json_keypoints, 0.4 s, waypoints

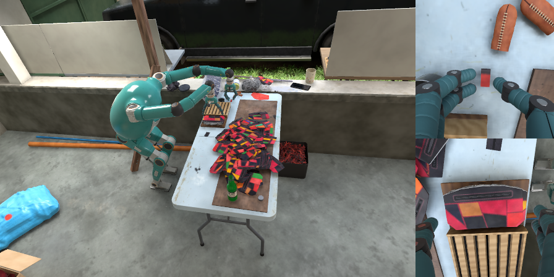R 591 18 110, -1 0 -100, -100 -2 1, 126, tips 0 -75 145, 12 74 147, -12 74 146. L 670 342 26, 0 1 -100, 100 2 0, 23, tips 0 20 145, 12 -20 146, -12 -19 146. Base. Camera 1077 -1576 1312, -25 71 -66, 97 23 -11
{"right": {"points": [591.6, 17.5, 229.6, 663.9, 19.2, 109.2, 517.8, 15.9, 110.0], "thumb": [0.0, -74.7, 145.3], "index": [11.5, 73.9, 146.7], "middle": [-11.5, 74.1, 146.4]}, "left": {"points": [670.0, 341.2, 146.1, 691.4, 342.3, 26.2, 648.7, 341.3, 26.1], "thumb": [0.0, 20.3, 145.3], "index": [11.5, -19.9, 146.2], "middle": [-11.5, -19.1, 146.1]}, "base": [0.0, 0.0, 0.000]}

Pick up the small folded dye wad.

{"right": {"points": [591.4, 17.5, 229.6, 663.7, 19.2, 109.2, 517.7, 16.0, 110.0], "thumb": [0.0, -74.9, 146.1], "index": [11.5, 73.9, 146.8]}, "left": {"points": [670.0, 341.0, 143.1, 691.8, 342.1, 23.1, 648.6, 341.1, 23.0], "index": [11.5, -19.8, 145.7], "middle": [-11.5, -19.6, 146.0]}, "base": [-0.2, -0.1, 0.000]}
